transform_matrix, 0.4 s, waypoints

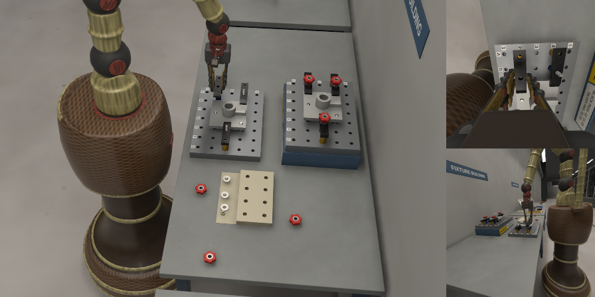R 355 222 117, -1 0 -100, 100 -1 -1, 28. Base. Camera 494 -1280 1427, -5 67 -74, 100 8 0
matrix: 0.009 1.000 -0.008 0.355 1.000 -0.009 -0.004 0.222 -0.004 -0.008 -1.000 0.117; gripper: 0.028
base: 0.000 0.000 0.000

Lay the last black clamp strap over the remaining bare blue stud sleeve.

matrix: 0.009 1.000 -0.010 0.355 1.000 -0.009 -0.004 0.222 -0.004 -0.009 -1.000 0.094; gripper: 0.018
base: 0.000 -0.001 0.001
